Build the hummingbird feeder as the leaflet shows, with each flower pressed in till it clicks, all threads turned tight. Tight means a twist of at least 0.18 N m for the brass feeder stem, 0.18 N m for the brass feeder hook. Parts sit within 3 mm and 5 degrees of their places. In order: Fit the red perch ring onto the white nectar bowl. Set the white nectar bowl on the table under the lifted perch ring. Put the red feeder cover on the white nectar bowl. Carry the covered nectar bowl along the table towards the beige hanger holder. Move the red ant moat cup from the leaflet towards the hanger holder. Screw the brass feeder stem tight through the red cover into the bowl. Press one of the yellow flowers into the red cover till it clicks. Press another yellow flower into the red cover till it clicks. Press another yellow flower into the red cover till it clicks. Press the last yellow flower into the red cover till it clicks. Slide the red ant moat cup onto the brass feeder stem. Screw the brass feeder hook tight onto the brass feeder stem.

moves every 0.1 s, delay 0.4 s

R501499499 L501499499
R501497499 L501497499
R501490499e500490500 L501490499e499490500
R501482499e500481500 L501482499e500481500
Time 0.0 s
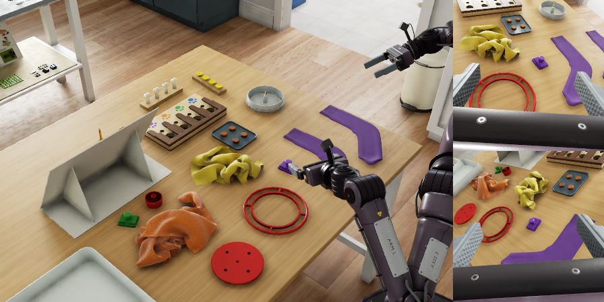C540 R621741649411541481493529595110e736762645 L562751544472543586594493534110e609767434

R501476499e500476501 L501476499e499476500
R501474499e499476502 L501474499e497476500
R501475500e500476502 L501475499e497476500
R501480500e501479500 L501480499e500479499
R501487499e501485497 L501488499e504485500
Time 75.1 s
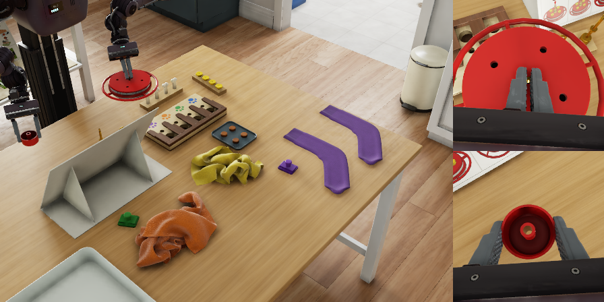C540 R333792616523579443407500463055e245712664 L408777691525570433406500465004e433734800

L478528501500507500500
L490531502500504500500
L497533502
L500533502
L501530502
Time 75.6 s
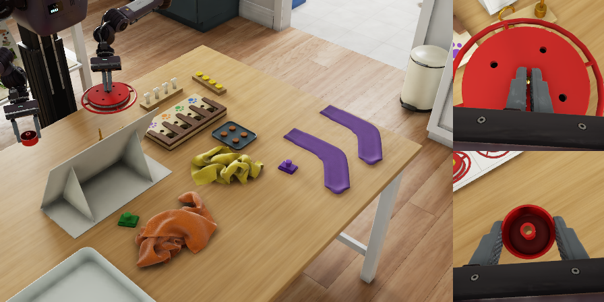C540 R333792616523579443407500463055e245712664 L386792688509570429401501488004e430741798

L500521502
L500510502
L500505502
L500504501
hold
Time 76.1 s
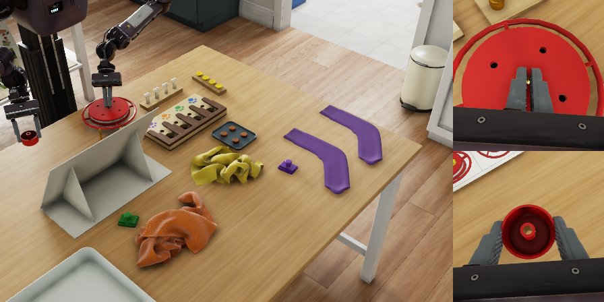C540 R333792616523579443407500463055e245712664 L384810688507571429400501490004e428747799

L500500502
hold
hold
L500500502500500500526
hold
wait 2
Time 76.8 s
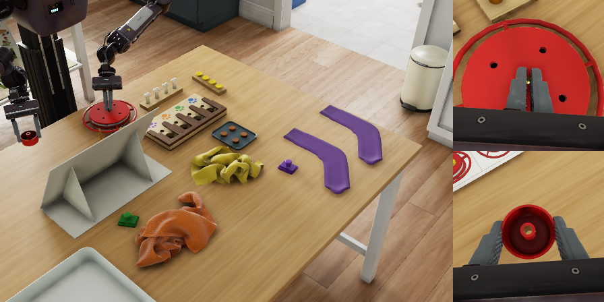C540 R333792616523579443407500463055e245712664 L384812688507570429400501490004e427748799

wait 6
L500500500
hold
hold
hold
R504511511e497542505 L500492502
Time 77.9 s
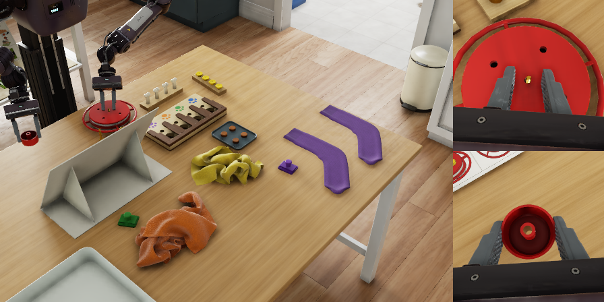C540 R333792616523579443407500463055e245712664 L384812689507570429400501490030e427748799

R510523521500501500500e497569508 L500484502
R513529526e503566510 L500481501
R514530527500501500500 L500481500
R514531527500501500500 L500481501
R514530526 L501480502
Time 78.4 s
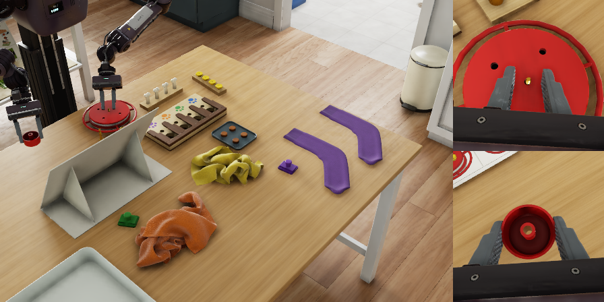C540 R334796619523579443407501463055e244718665 L385810688507570429400501490030e427748799

R510530520 L508479505500497500500
R506528511500501499500 L518478509500494500500
R502520505 L531484515500491500500
R500510503 L542492519500488500500
R500505502 L546497522500486500500
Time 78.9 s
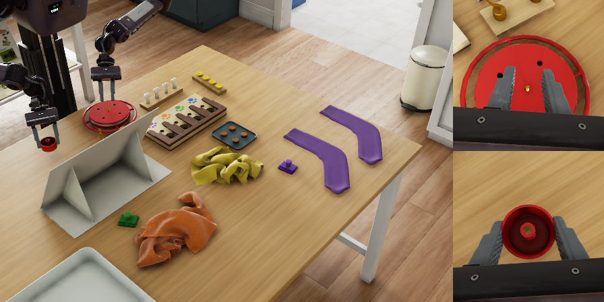C540 R342813632522579443406500465055e247744670 L385800689508570429401501490030e429745799

R500505502 L546498522500485500500
L546498522500486500500
R499501501 L545498522500486500500e503490522
L546498522500486500500
L546498522500486500500
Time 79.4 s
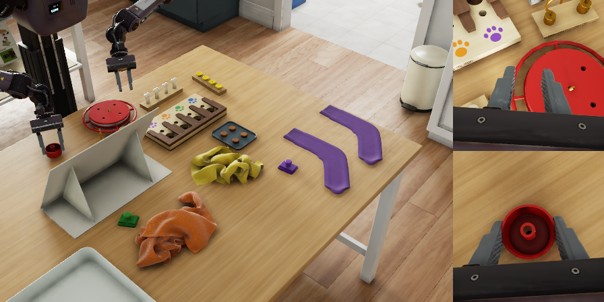C540 R343822634522579443406501465055e248747671 L405794698522570433405501469030e431741810

L545498522500486500500
L544498522501486500500
L530498515501490500500
L511499506
hold
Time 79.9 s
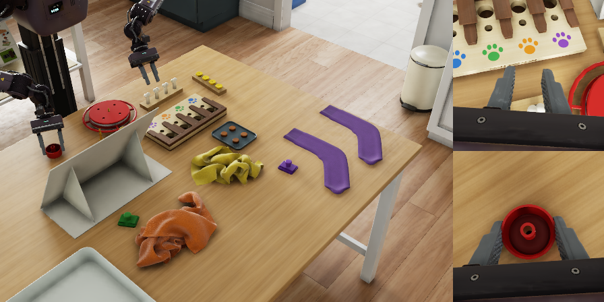C540 R343822634522579442406501465055e248747671 L431793710539570441417500445030e432736823

hold
hold
hold
L499500500
hold
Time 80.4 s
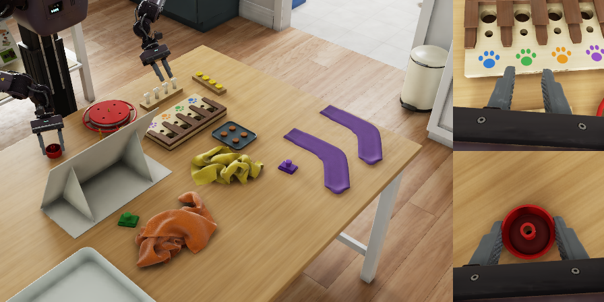C540 R343822634522579442406501465055e248747671 L441793715545571446423500436030e432735827

hold
R499501501500500501521 L499499501
hold
hold
hold
hold
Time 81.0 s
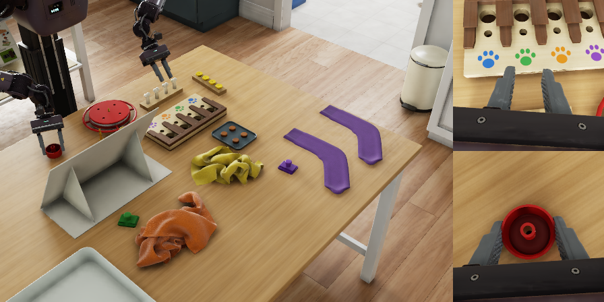C540 R343822634522579442406501465055e248747671 L441793715545571446423500436030e432735827

hold
hold
hold
hold
hold
R501499500
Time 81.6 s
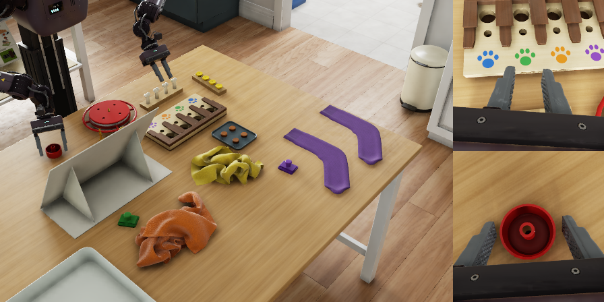C540 R343823634521579442406500465076e248748671 L441793715545571446423500436030e432735827

R501500500
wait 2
L490492494494504498540
L480484488489509497540
L475481487487510497540
L476480486486510496536
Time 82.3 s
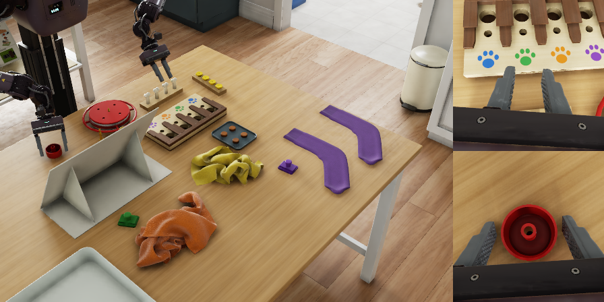C540 R343823634521579442406500465076e248748671 L441793715545571446423500436030e432735827

L476481485487511496500
L476481486487511497500
L477480486487510497500
L477479487486510496500
L476480487486510496500
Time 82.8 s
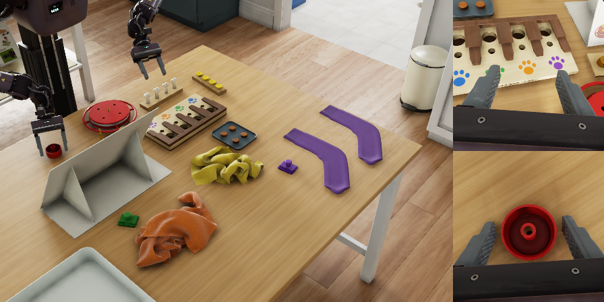C540 R343823634521579442406500465076e248748671 L430785708539555427414494449071e430735833

L476480488487510497500e500504495
L475481488487511497500
L475480487486511496500
R500499501 L475481488487510497500
L477482489488509497500
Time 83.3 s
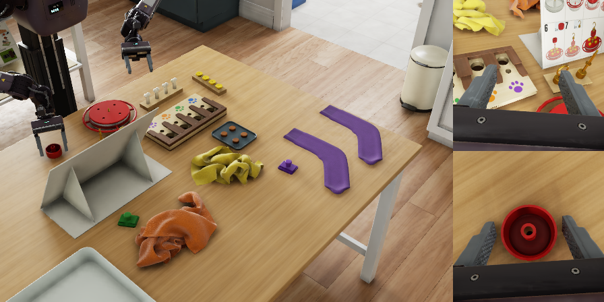C540 R343823634521579442406500465076e248748671 L417774699526533409405490469072e429737834

L486489494492506498500
L495495499
hold
hold
hold
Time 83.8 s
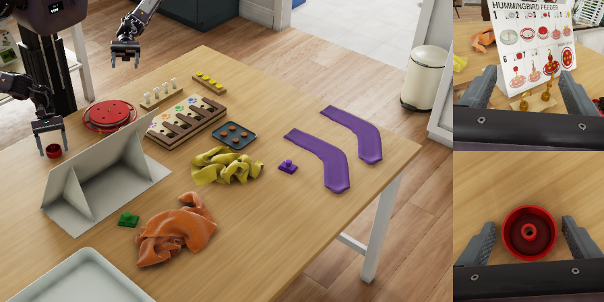C540 R343823634521579442406500465076e248748671 L405764692510510401401492489072e429741830

hold
hold
L501500502
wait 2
L499499501
hold
R499495501
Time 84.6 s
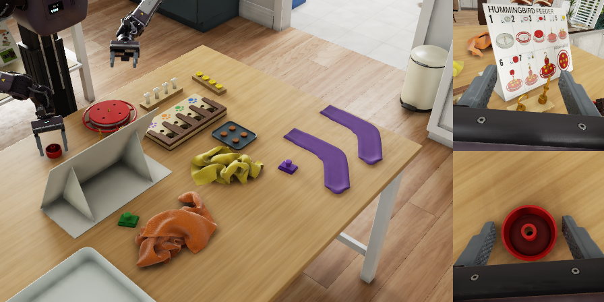C540 R343823634521579442406500465076e248748671 L404764692509509401401492490072e429742830

R499488501
R500484501
R499483501
R505479501502497501464
R515473501504491504500
R521473502506487507500
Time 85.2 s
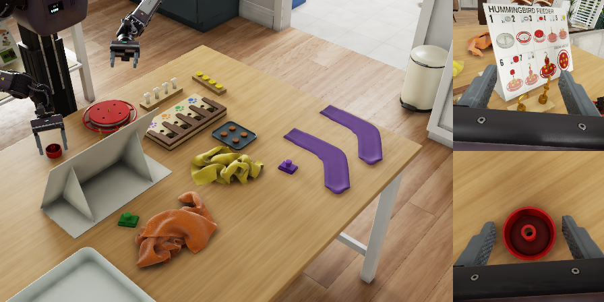C540 R343820634521579442406500465076e248748671 L404764692509509401401492490072e429742830

R522480502506486508500
R523487502506486508500e539509486
R523489503506486507500e534488477
R522488503506487507500e529470470
R520488502506487507500e527461470
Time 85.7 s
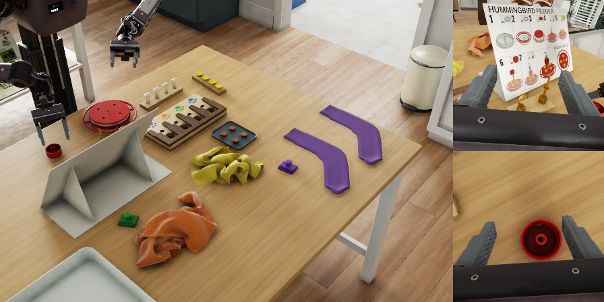C540 R348808634523583449411497454070e255755671 L404764692509509401401492490072e429742830

R520488502506486507500e526461475
R520488502506486507500e529465481
R523487503507485508500e534465484
R526485503508483509500e541463487
R528483503508482509500e545460491
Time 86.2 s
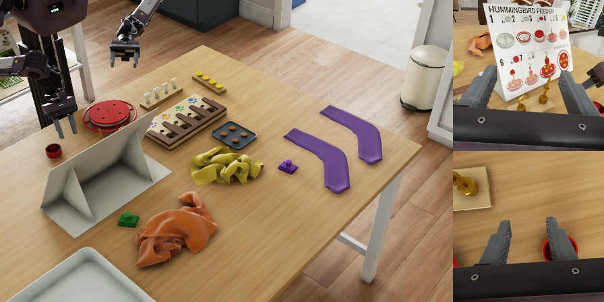C540 R361802635522591465427492432040e272746658 L405764692509509401401492490072e429742830

R532481503509479511500e557454497
R536479503511475513500e569451507
R531486502509479510500e563462514
R520501501506486506500e546480515
R509507501503493503500
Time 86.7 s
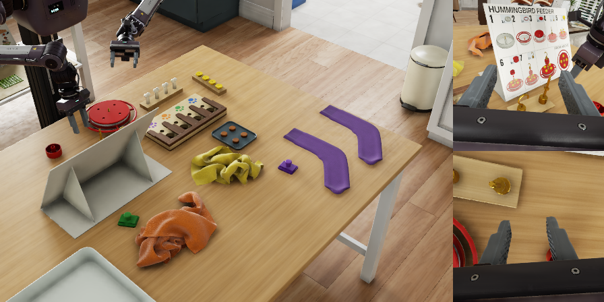C540 R374796636515598484452493412040e291726651 L405764692509509401401492490072e429742830

hold
hold
hold
hold
hold
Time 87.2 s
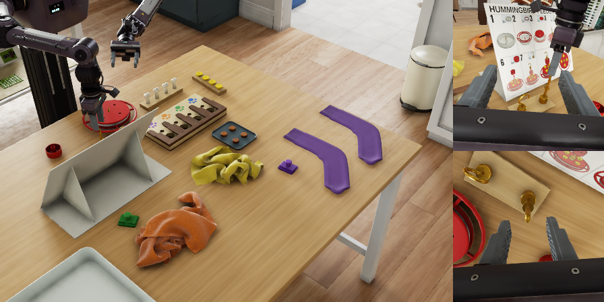C540 R388792637501600501483501401040e318710656 L405764693509509401401491490072e429742830

hold
R499500501500500501500
hold
R499500501
hold
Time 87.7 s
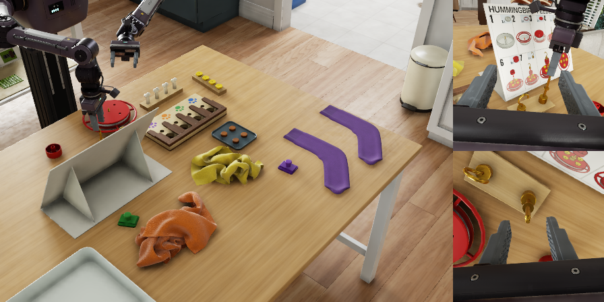C540 R388792637501600501483501401040e318710656 L405764692509509401401492490072e429742830

hold
R498510502
R498521502499499500500e503502501
R498526501e507502503
R499525501e507505502
R498526502e508510504
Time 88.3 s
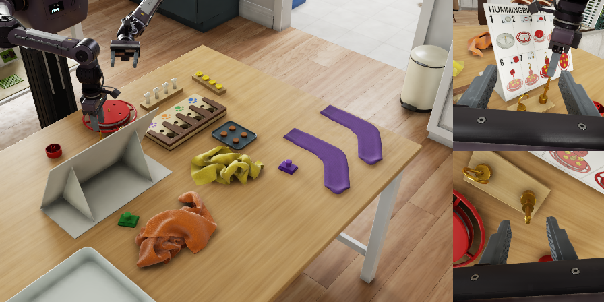C540 R388793637500600501483501401040e319710656 L405764692509509401401492490072e429742830

R499524501
R499519501
R499512501
R499506501
hold
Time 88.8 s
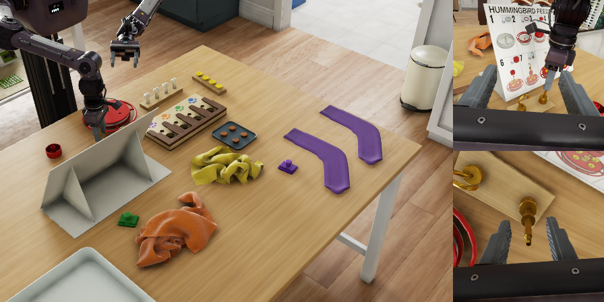C540 R388806637500600500484500401040e320712657 L405764692509509401401492490072e429742830

hold
R499499501500500499460
hold
hold
hold
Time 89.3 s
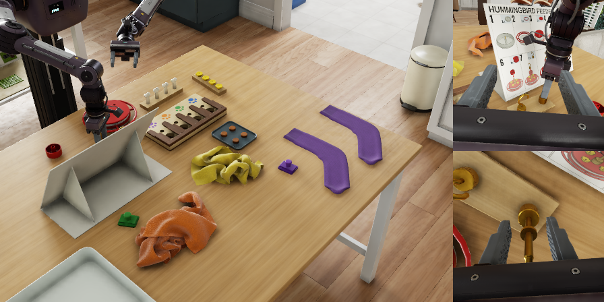C540 R388813637500600500484500401040e322716657 L405764692509509401401492490072e429742830

hold
hold
hold
hold
hold
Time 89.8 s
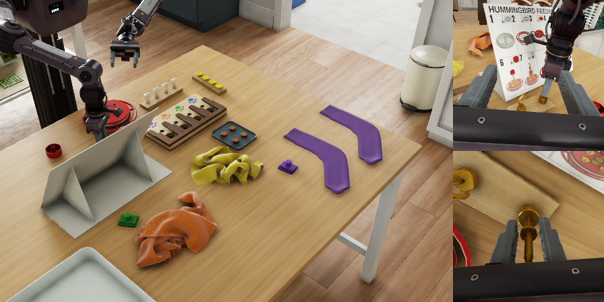C540 R388813637501600500484500401018e321716657 L405764692509509401401492490072e429742830

hold
R498498501
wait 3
R499491501 L490520504505504498500
R499482502500499500500 L481541508509508497500
R498475512500494500500 L478549510510509497500
R497473525500487500500 L478549510511509497500e500504494
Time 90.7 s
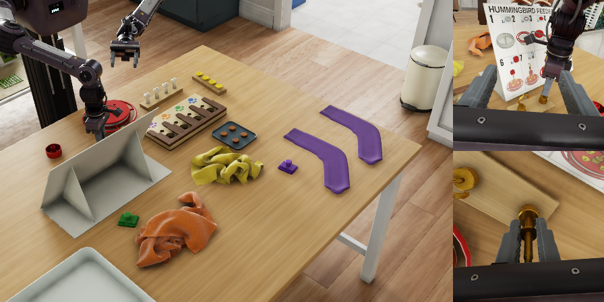C540 R388813637501600500484500401017e321716657 L405764692509509401401492490072e429742830

R497478537499480500500e496479500 L478548510511509497500e501503491
R496486546500474501500e499478502 L479548510511509496500
R496489549500472501500 L479548510511509496500
R496489549500472500500 L481545509510508497500
R496489549501472500500 L488527506506505499500
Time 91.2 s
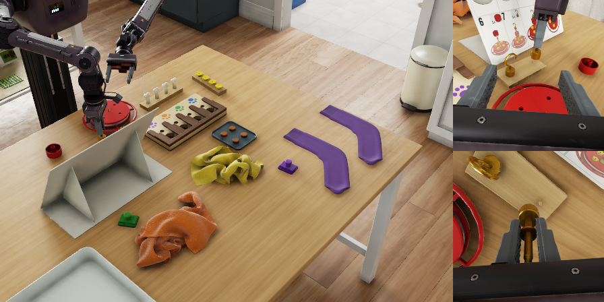C540 R387802644501600500498500400017e317710656 L395786696496526403400497504072e428744829

R496489549501473501500 L495508503
R497489549500473501500
R497491547500473500500
R497502535500480500500
R498511521501488500500
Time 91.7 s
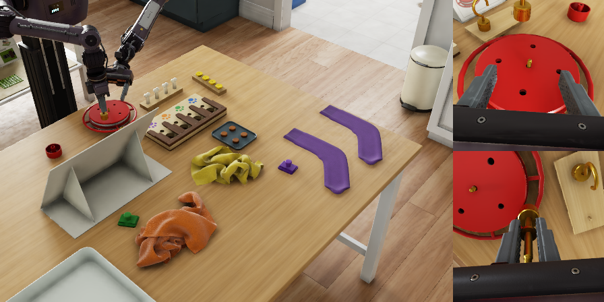C540 R385796671500600500549500413017e316702656 L386807700485541410401500516072e427747825

R498510509501495500500
hold
hold
R499499501
hold
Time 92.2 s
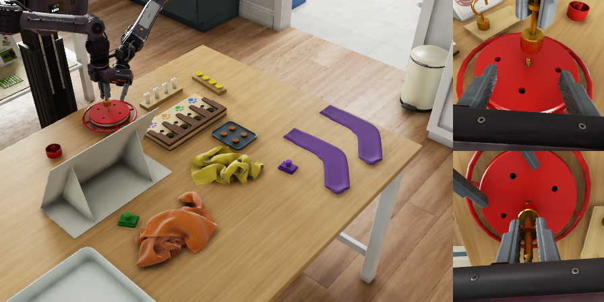C540 R384797690500600500577500437017e322700659 L386807700485541410401500516072e427747825

hold
hold
hold
R499499500
hold
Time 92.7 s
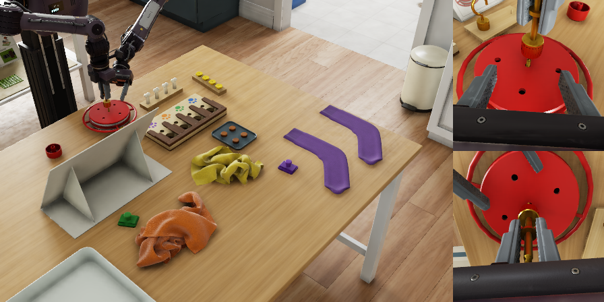C540 R384797690500600500577500436017e322700659 L386807700485541410401500516072e427747825

hold
R500502501 L499502500
R501505501 L499505500
R501507501 L499506500
R500508501 L499506501
R498508501 L499505501
R498507500 L499505500
R498508500 L499508500
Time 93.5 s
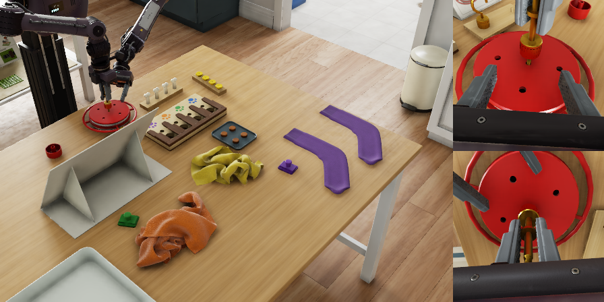C540 R384799690500600500577500436017e323701660 L386809700485541410401500516072e427748824

L500510500
L500510499
L500513501
L500514502502500499500
hold
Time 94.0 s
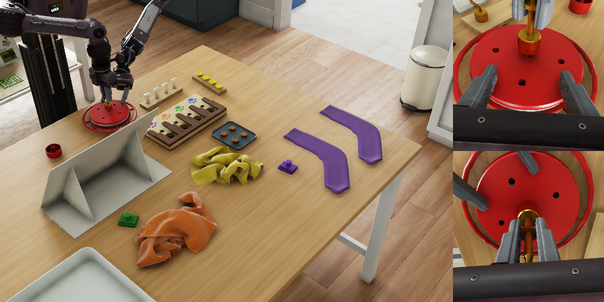C540 R385801690501600500577499436017e324702660 L386812700485540410401500517072e427749823

hold
R497504501
R496501501
R496500500
R497500499
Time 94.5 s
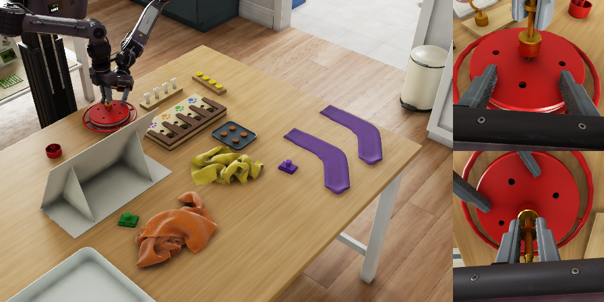C540 R385801690501600499577499436017e324702660 L386812699485537408401500517072e426751823

hold
R500498499
R501499499
hold
R501499500
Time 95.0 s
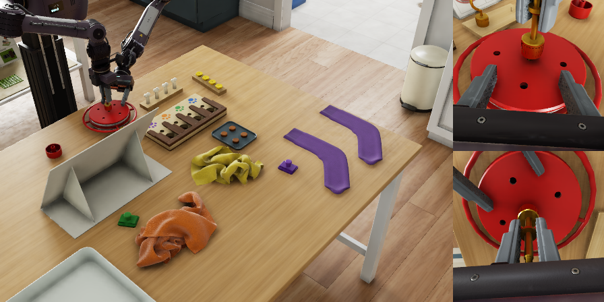C540 R384801690500600500577500436017e323703660 L386812699485537408401500516072e426751823

R501499501
R500499502
R499500501
R498503500
R498506499
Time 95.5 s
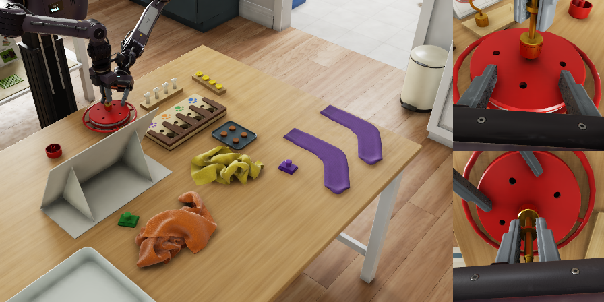C540 R385801690500600500577500436017e324703660 L386812699485537408401500516072e426751823

R499504499
hold
hold
R500502500500522500500
R500502500500545500500
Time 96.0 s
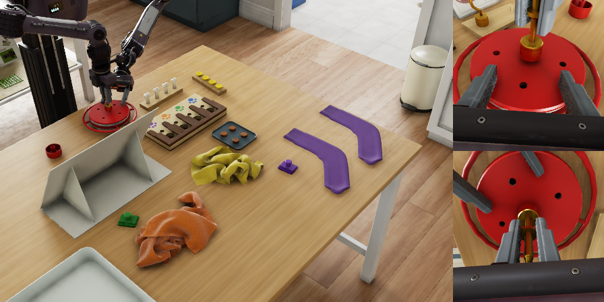C540 R384802690500600500577500436017e324703660 L386812699485537408401500516072e426751823

R500502500500553500500e499507498
R500502500500553500500e502499501
R499501500500553500500
R499501500500553500500e500500500
R499501500500554500500e500499500
R500501500500554500500e502499501
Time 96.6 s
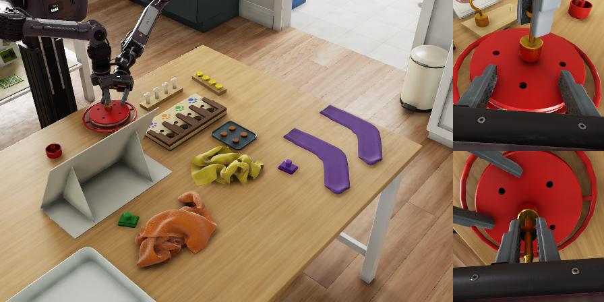C540 R384802690500600500534500406017e324706659 L386812699485537408401500516072e426751823

R500501500500553500500e502499501
R500501501500552499500e500501500
R500501501500553499500e500500500
R500501501500553500500
R500501501500553500500e502499501
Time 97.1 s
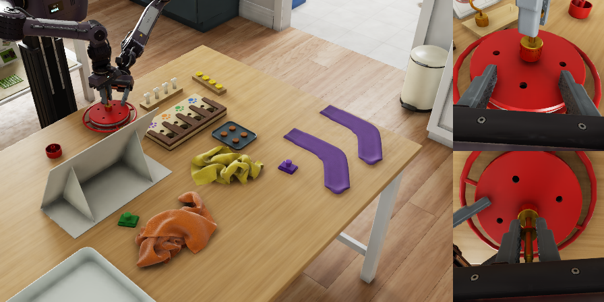C540 R384802690500600500438499422017e324705659 L386812699485537408401500516072e426751823

R500501501500553499500
R500501501500553499500e499503499
R500501501500553499500e500499500
R500501501500553500500
R500501500500553500500e502500501
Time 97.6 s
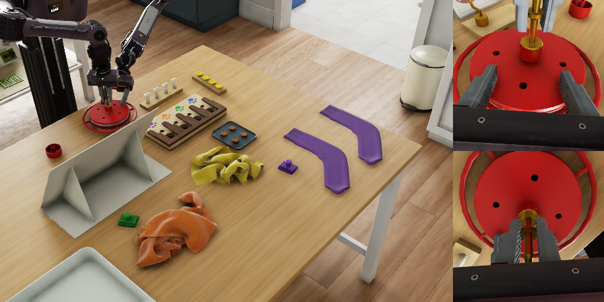C540 R384802690500600499401500511017e324705659 L386812699485537408401500516072e426751823

R500501500500553499500e501498501
R501501500500553499500e501498501
R501500500500553499500e500500500
R501500500500553500500
R501500500500553500500e499510498
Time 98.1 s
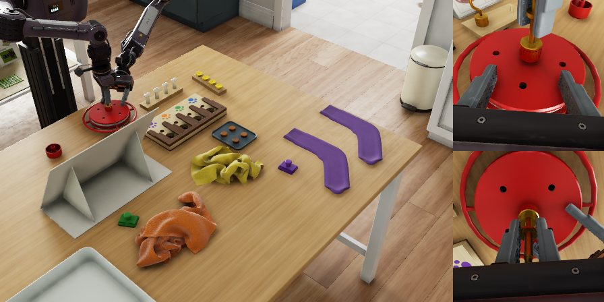C540 R384803690500600500456500590017e324706659 L386812699485537408401500516072e426751823

R501500500500549499500
R500500500500531499500
hold
hold
hold
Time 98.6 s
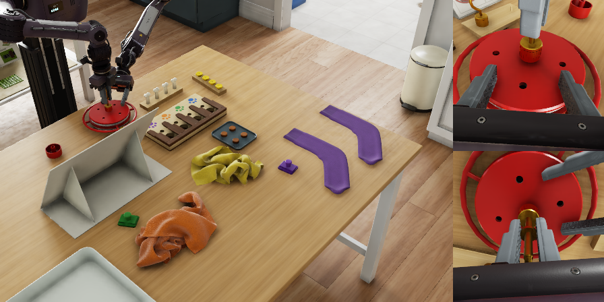C540 R384803690499600500553501585017e323707659 L386812699485537408401500516072e426751823

R500500500500500500515
hold
hold
hold
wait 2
R499500499500488500500
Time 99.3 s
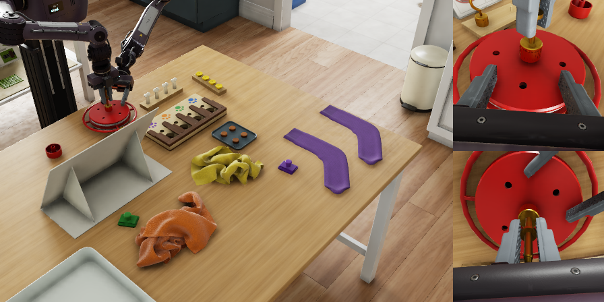C540 R384803690500600500574501567017e323709658 L386812699485537408401500516072e426751823

R500500499500467500500e503492502
R500500500500453500500
R499500500500449500500
R499500500500448500500e502488503
R500500500500448500500
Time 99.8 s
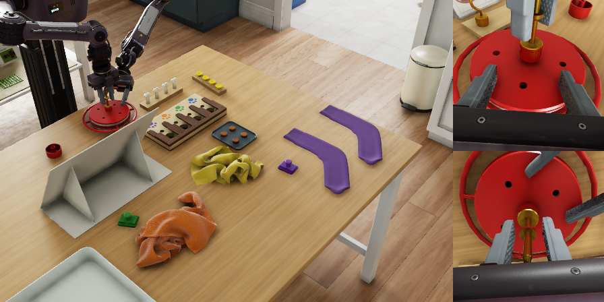C540 R384803690500600500569500572032e323709658 L386812699485537408401500516072e426751823

R500500500500448500500
R499500500500448500500e504487505
R499500500500448501500
R499499499500449500500
R499499500500449500500e503488505
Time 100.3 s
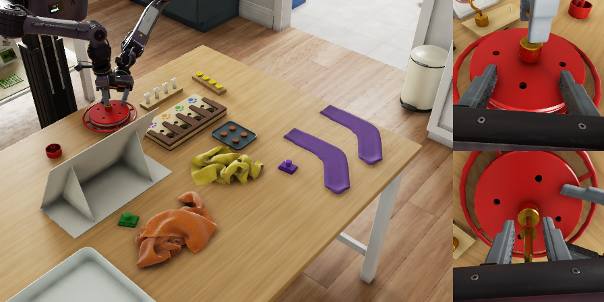C540 R384803690500600500481500598032e324703660 L386812699485537408401500517072e426751823

R499500500500448500500
R500500500500448500500e506487508
R500500500500448500500
R499500499500448500500e501496502
R499500499500448500500e500503499
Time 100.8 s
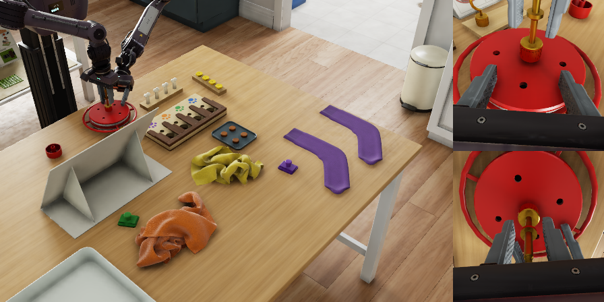C540 R384803690500600500408500538032e326696663 L386812699485537408401500516072e426751823

R499500499500449500500e500503499
R499500500500449500500
R499500500500448500500e501499501
R500499500500448500500e501502500
R500500500500448501500e501502500
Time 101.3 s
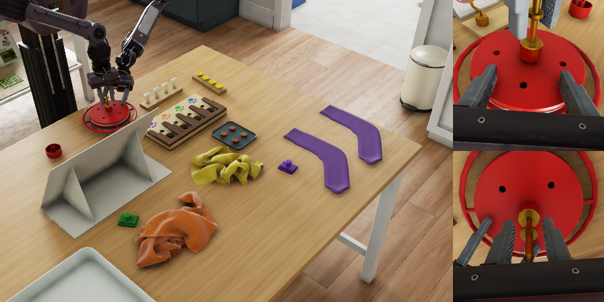C540 R384803690500600500418500443032e327692665 L386812699485537408401500516072e426751823

R499500500500448500500e501500501
R499500499501448500500e500500500
R499500499500448500500e500503499
R500500500500449500500
R499500500500449500500e501501500
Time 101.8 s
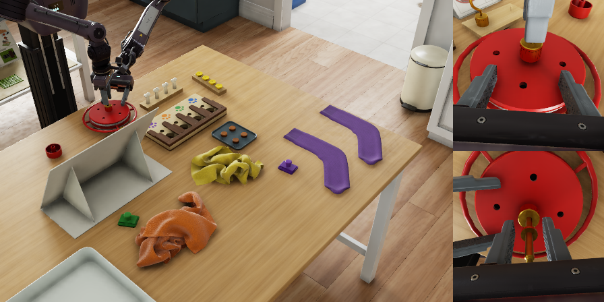C540 R384803690500600499502499400032e328692665 L386812699485537408401500517072e426751823

R500500500500448500500
R499500500500448500500e501502500
R499499499500448500500
R499500499500448501500e503495504
R500500500500460501500
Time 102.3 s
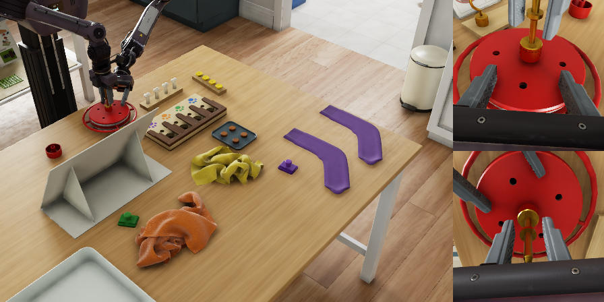C540 R384803690500600500585500447032e327692665 L386812699485537408401500516072e426751823

R500500500500481500500
hold
hold
R499500500500501500468
hold
